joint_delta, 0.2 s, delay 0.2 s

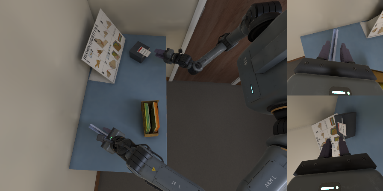R joints -12 27 -37 114 71 -30 -84, 450 -334 964, 82 -49 -31, -26 16 -95, 26. L joints 90 48 -109 84 -24 -4 -83, 710 245 1073, 65 -36 -67, -48 -88 0, 36. Torso joints 519. Base. Camera 529 342 1828, 0 -38 -93, -100 -5 2

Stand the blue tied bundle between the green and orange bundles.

L469445502422521517494500 B500500500
